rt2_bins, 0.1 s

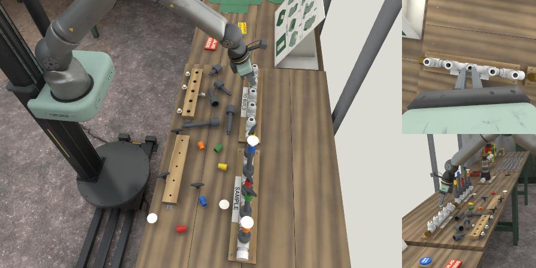R 721 93 135, 38 9 -92, 24 -97 0, 11. Camera 700 -746 959, -13 57 -81, 99 15 -5

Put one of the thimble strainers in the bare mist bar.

0 129 127 127 128 127 126 254
